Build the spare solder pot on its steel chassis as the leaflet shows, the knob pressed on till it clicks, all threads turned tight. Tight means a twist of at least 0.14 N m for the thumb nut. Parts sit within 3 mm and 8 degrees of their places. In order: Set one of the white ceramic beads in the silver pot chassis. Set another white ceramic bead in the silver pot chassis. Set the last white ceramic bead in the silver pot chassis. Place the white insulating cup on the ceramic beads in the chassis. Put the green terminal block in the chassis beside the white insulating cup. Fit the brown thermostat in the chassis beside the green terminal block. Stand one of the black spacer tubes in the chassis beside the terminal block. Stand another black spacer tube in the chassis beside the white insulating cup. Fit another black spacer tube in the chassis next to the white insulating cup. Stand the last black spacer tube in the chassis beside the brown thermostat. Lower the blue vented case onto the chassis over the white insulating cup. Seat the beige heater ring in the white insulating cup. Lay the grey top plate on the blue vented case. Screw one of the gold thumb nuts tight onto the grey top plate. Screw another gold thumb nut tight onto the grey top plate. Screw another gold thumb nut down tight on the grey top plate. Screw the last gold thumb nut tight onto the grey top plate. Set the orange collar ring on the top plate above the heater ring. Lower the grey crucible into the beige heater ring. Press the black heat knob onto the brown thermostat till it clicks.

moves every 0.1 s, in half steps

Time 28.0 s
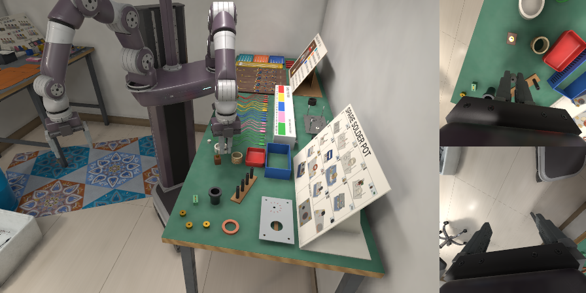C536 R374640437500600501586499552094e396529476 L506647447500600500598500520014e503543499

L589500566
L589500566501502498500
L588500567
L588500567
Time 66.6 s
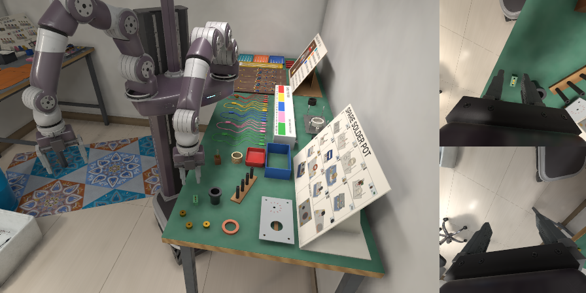C536 R377641415500600502586499550094e400529456 L475658415500600501599500514037e487558472

B535489497
B520494498
hold
hold
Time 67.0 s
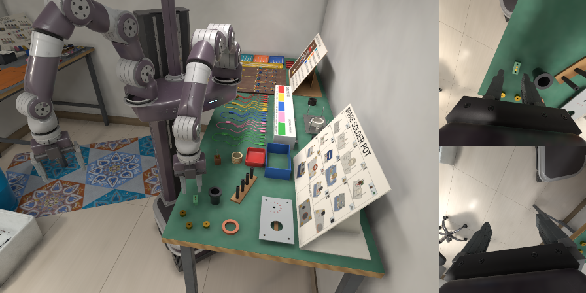C536 R379640409500600501587499550094e402528447 L476657408500600501599500514037e489557462

hold
hold
hold
hold
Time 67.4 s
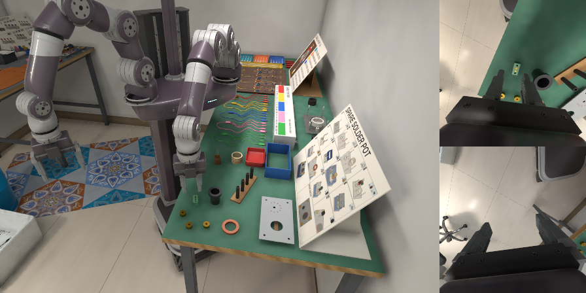C536 R379641409500600501587499550094e401529447 L476658408500600501599500514037e489558462

hold
hold
hold
hold
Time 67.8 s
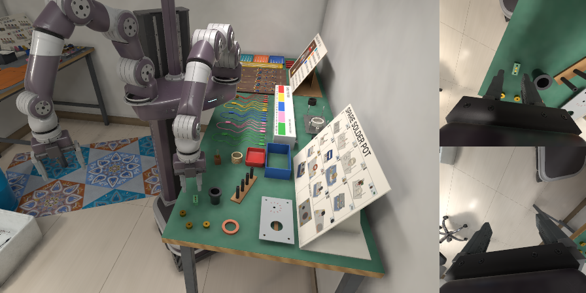C536 R379640409500600501587499550094e401529447 L476657409500600501599500514037e489558462

L502512501
L502524501
L502526501
L503522502499500502500
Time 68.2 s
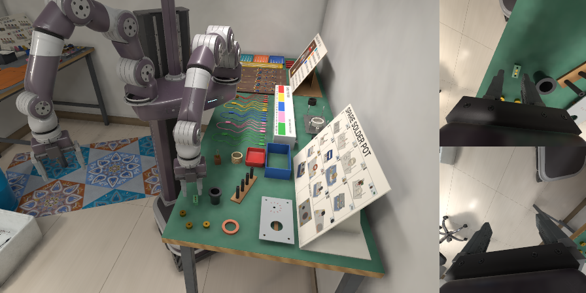C536 R379640409500600501587499550094e401529447 L477662408500600501599500514037e489561461

hold
L501502503
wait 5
L502498504
hold
hold
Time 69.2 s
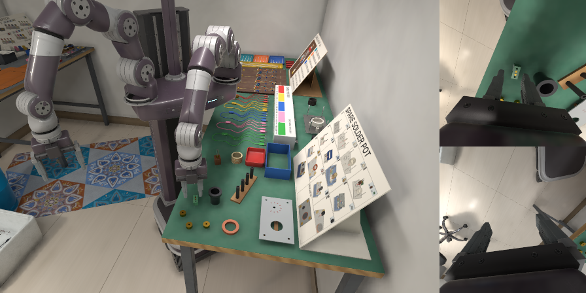C536 R379640409500600501587499550094e401529447 L477663408499600501599500514037e490562461

hold
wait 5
L507512504500504500500
L511526505500508500500
L510530504
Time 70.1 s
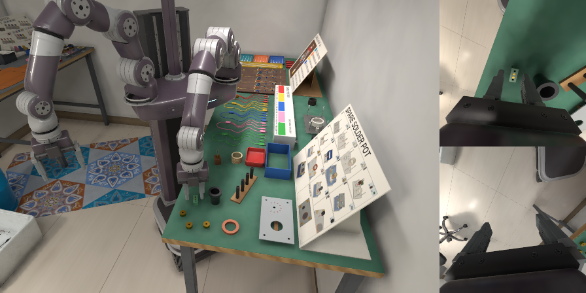C536 R379640409500600501587499550094e401529447 L478667409500600501599500511037e490564460

L506526502
L503516502498500499500
hold
hold
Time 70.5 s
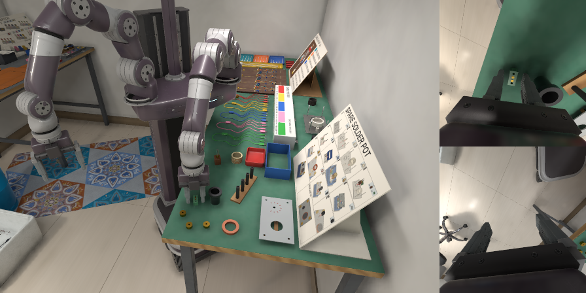C536 R379640409500600501587499550094e401529447 L479670409500600500599500511037e490567460

hold
L501498503500500500497
hold
L501498503500500500497
hold
